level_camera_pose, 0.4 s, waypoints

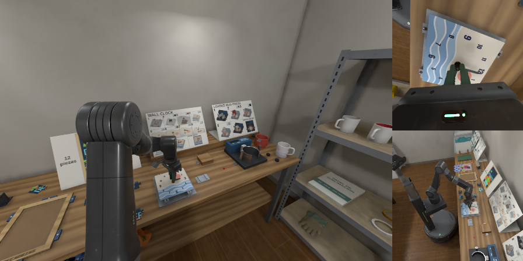R -130 572 569, 0 100 0, -73 0 68, 11. Base. Camera 633, 0 44 90, 100 0 0
R468643392500600500427500568011 B500500500

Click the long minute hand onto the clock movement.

R467643392500600500427500568027
